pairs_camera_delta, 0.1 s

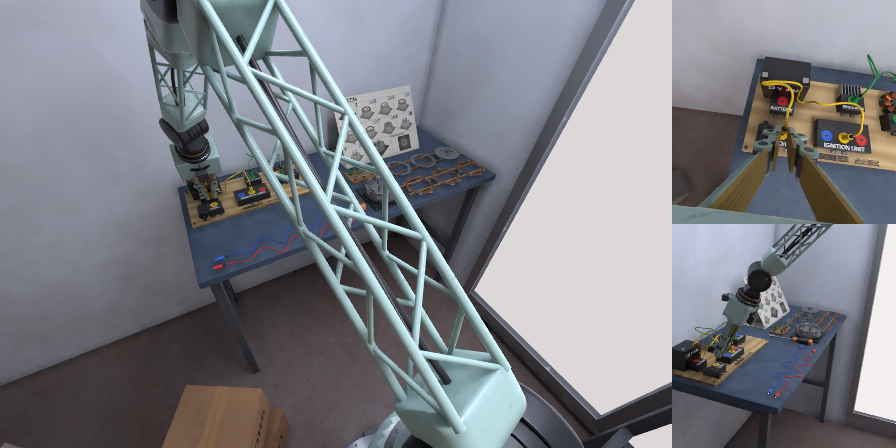R -450 -113 1051, -19 40 89, 89 -31 33, 11. Base. Camera 744, 0 -73 -68

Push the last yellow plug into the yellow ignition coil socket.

position x=+0 y=+3 z=+1 rotation rx=+0.5 ry=+0.0 rz=+0.0 grip=-11 | base forward=+0 left=+0 turn_left=+0.0
